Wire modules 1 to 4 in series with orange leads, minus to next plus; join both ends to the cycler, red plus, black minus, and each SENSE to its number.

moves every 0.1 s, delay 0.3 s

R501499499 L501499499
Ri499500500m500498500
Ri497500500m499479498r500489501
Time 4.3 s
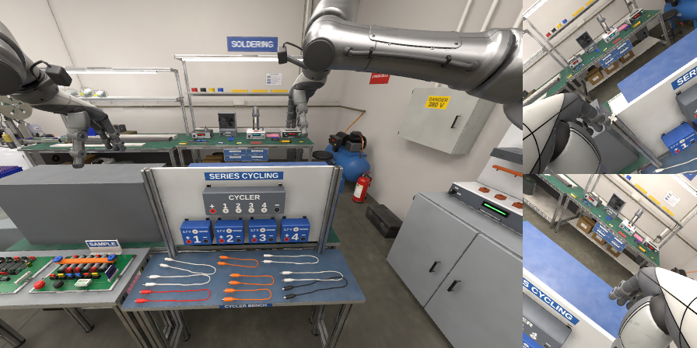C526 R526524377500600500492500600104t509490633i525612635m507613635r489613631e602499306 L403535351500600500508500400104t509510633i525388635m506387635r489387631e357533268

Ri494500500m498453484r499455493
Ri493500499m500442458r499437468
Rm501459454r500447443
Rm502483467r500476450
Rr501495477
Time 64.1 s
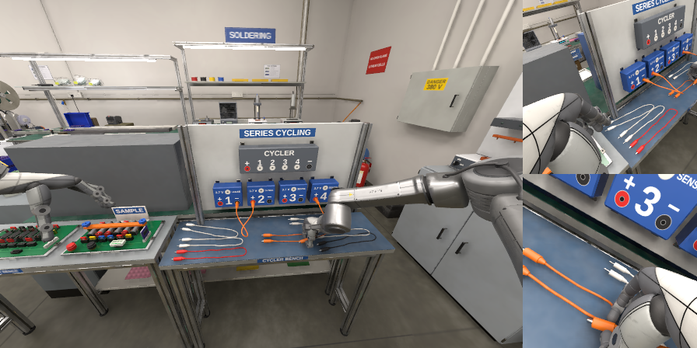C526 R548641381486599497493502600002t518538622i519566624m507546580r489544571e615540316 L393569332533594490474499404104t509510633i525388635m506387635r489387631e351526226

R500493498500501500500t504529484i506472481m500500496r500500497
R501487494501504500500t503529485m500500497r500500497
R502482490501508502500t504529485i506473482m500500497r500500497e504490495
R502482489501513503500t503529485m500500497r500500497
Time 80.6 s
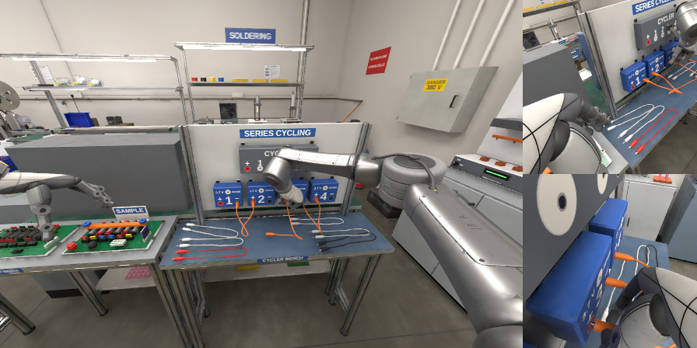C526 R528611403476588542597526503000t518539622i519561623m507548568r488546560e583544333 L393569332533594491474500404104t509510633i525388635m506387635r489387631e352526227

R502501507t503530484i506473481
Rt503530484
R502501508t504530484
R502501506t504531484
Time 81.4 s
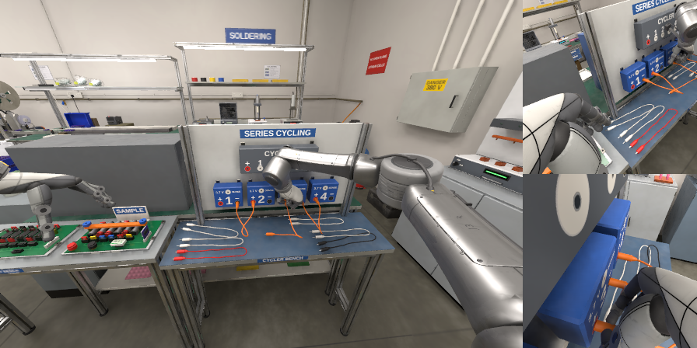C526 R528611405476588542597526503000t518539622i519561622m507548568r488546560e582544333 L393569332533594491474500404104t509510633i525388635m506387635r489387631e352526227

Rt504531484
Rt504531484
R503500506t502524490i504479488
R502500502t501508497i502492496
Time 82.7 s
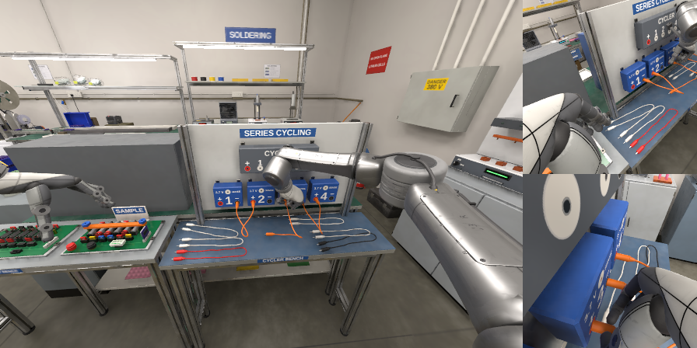C526 R528610402476587542597526503005t517535622i519564622m507548568r488546560e583544332 L393569332533594490474499404104t509510633i525388635m506387635r489387631e352525226

R496481480499486493500m500498508r501497507
R491485478498484493500i499502501m500500507r501499506
R487492478498484493500r500500504
R484499478498484493500m500501503
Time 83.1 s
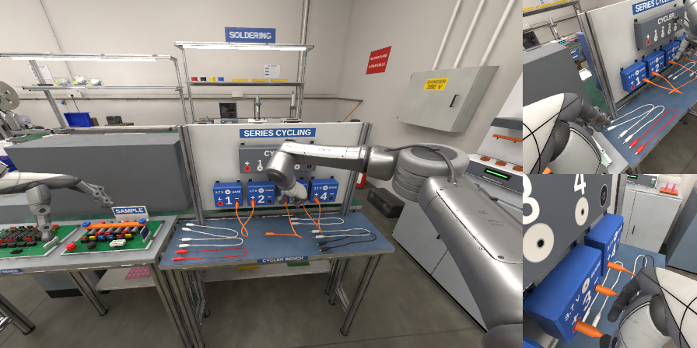C526 R529602395476589539597521513009t517532622i519568623m507547574r489544566e587538330 L393569332533594490474499404104t509510633i525388635m506387635r489387631e352525226

R483504479498484494500
R483509480498484494500r500500501
R484513482499484493500
R484515483499484493500
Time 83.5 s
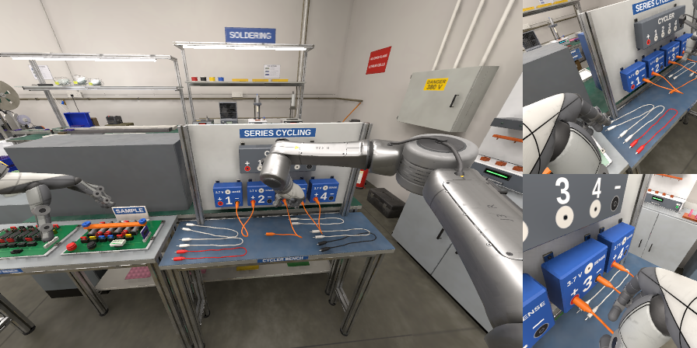C526 R522600386477592530592511537010t517532622i518570624m507547579r489543570e588533329 L393569332533594490474499404104t509510633i525388635m506387635r489387631e352526226

R485517485499484494500
R486519486499484494500
R488522488498484493500
R489524490498485493500
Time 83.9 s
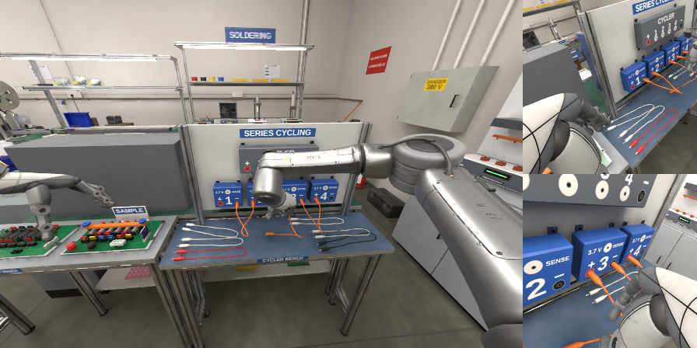C526 R514607377481595523580502561010t517532622i518570624m507547580r489543571e583534330 L393569332533594490474499404104t509510633i525388635m506387635r489387631e352526226

R491525493499485494500
R493525495499484494500
R497526499499484493500
R500526504499484493500
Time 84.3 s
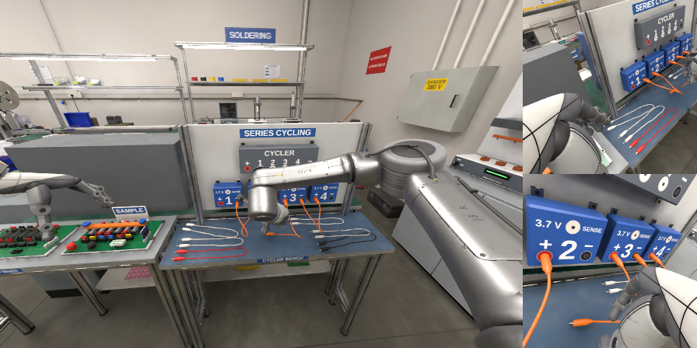C526 R509617373486598517565497576010t517532622i518570624m507547580r489543571e580537332 L393569332533594490474499404104t509510633i525388635m506387635r489387631e352526226

R504524509499484494500
R508520514499484494500
R512514518499486495500
R513509519499488495500
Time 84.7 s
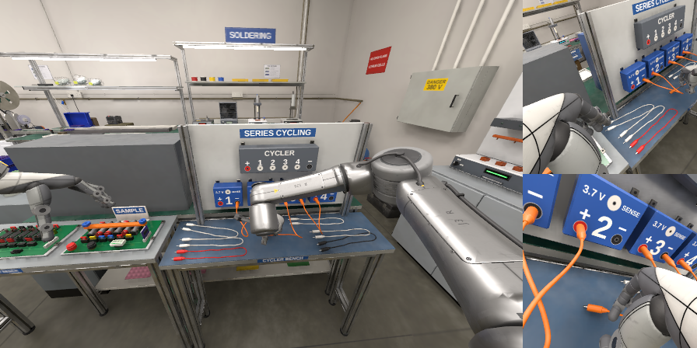C526 R508629374493599512544492590010t517532622i518570624m507547580r489543571e577541333 L393569332533594490474499404104t509510633i525388635m506387635r489387631e352526226

R509504512500493497500
hold
R502499500
hold
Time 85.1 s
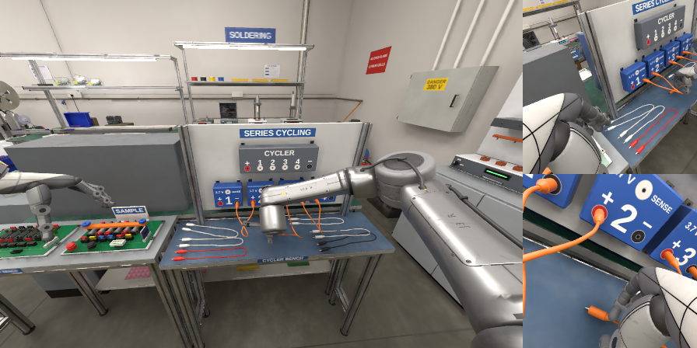C526 R513635382499600509524491597010t517532622i518570624m507547580r489543571e580544333 L393569332533594490474499404104t509510633i525388635m506387635r489387631e352526226

hold
hold
R500498501495504501500
R499496503490508502500
R499496503489510502500
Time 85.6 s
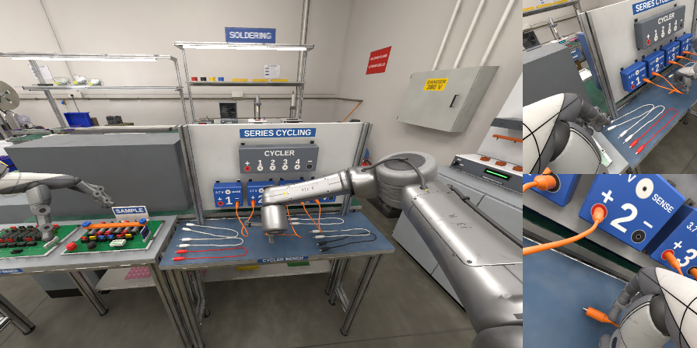C526 R513635382499600510524491597010t517532622i518570624m507547580r489543571e581544332 L393569332533594490474499404104t509510633i525388635m506387635r489387631e352526226

R499497505490509502500
R499505510
R499512515499501500500
R500514514498501501500
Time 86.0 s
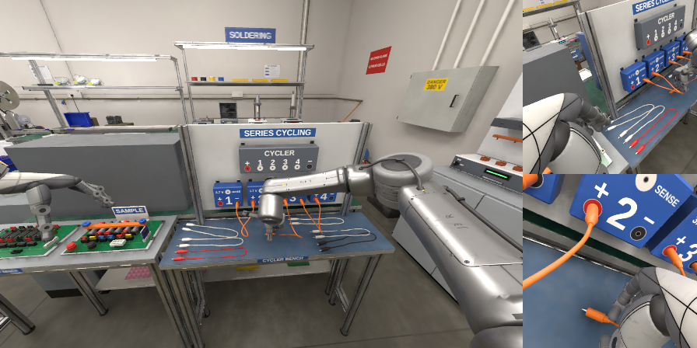C526 R512634383497600496535504593010t517532622i518570624m507547580r489543571e579544333 L393569332533594490474499404104t509510633i525388635m506387635r489387631e352526226

R501511509496502502500
R503508504493503503500
R503507500492503504500
R503504499495502503500
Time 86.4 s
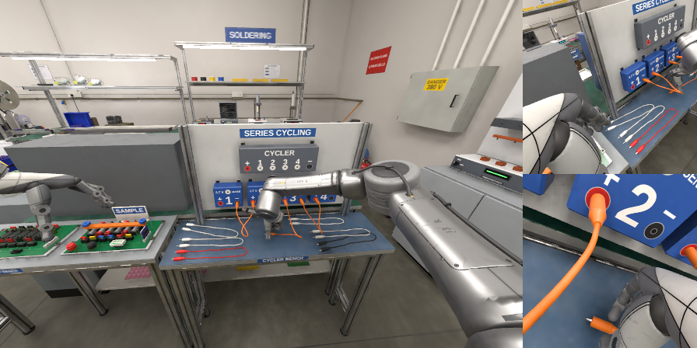C526 R512639389496599491538510592010t517532622i518570624m507547580r489543571e576549334 L393569332533594490474499404104t509510633i525388635m506387635r489387631e352525226

hold
hold
hold
Rt500503500i500497500
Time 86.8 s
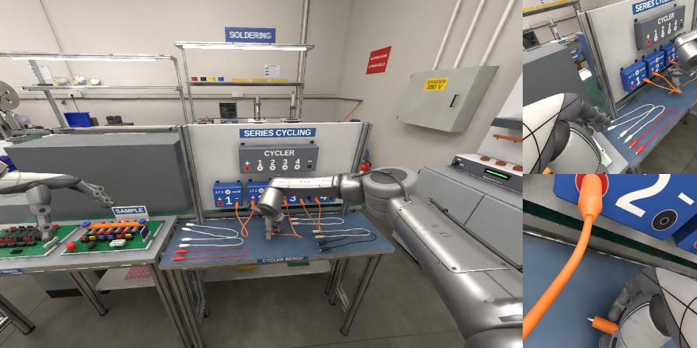C526 R512642389491598482541520589010t517532622i518570624m507547580r489543571e576553334 L393569332533594490474499404104t509510633i525388635m506387635r489387631e352525226

R502499499t501504500i501495500
Rt501504500
Rt501504500i501495500
Rt500504500i500495500
R501498499t500501500i500498500
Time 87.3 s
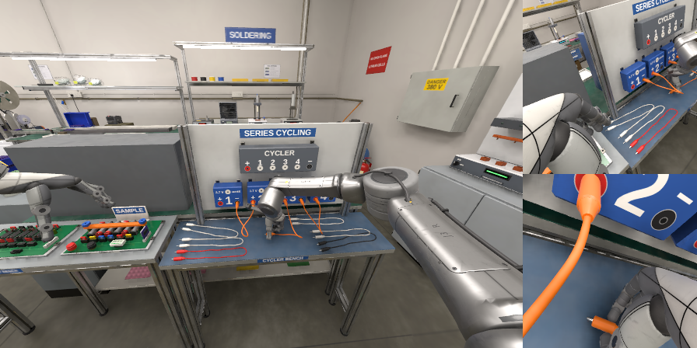C526 R513642389491598482541520589005t517535622i518567624m507547580r489543571e577553334 L393569332533594490474499404104t509510633i525388635m506387635r489387631e352525226

R500496499500500499500t501510496i502489494m500500499r500500499
R500492500501501499500t502522490i504479486m500500497r500500497
R499486502502504499500t503530485i506472480m500500496
R498481501504507498500t503529486r500500497
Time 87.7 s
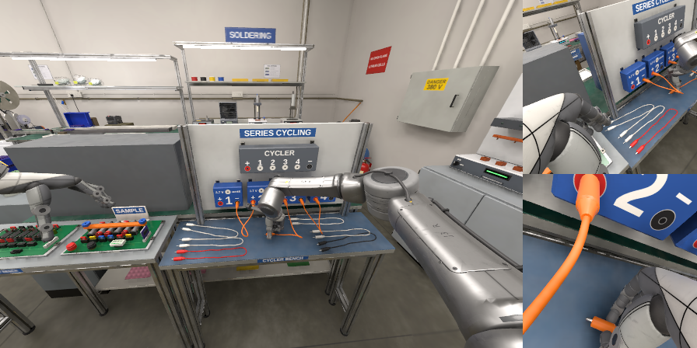C526 R513641389492598482541520589002t517537622i519564624m507547580r489543571e577553334 L393569332533594490474499404104t509510633i525388635m506387635r489387631e352525226

R499479492507511498500t503529486m500500497r500500497
R501480482508515497500t503528486m500500497r500500497
R502480477509516497500t503528486m500500497r500500497
R502480476509516497500t503528486m500500497r500501497
